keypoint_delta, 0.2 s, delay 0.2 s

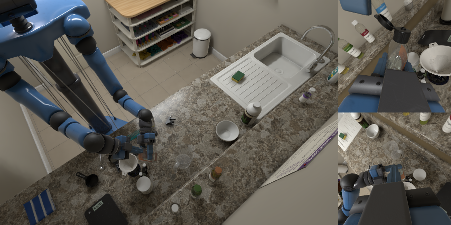R -172 831 297, 64 76 11, -2 17 -99, 0. L -158 951 304, 4 30 -95, -78 61 15, 41. Base. Camera 1215, -4 86 52, 100 4 0

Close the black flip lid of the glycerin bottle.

R477511504500500504500501495 L499499501506497499496504500
